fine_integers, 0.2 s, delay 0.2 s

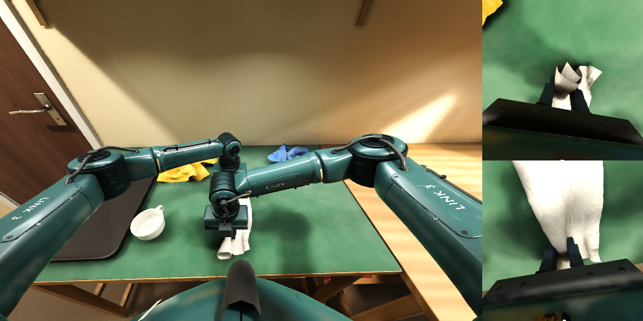R 353 38 818, 0 0 -100, 0 -100 0, 20. L 525 38 818, 0 0 -100, -1 -100 0, 27. Base. Head 0 40. Camera 114 0 1309, 77 0 -64, 0 -100 0
35283,3840,81821,-31404,-15,-4,2007,52491,3791,81775,-31402,175,-28,2718,0,0,0,3,6973

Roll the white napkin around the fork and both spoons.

35262,3896,81882,-31404,-9,114,1499,52485,3832,81968,-31315,178,-23,2217,-5,-3,0,2,6978
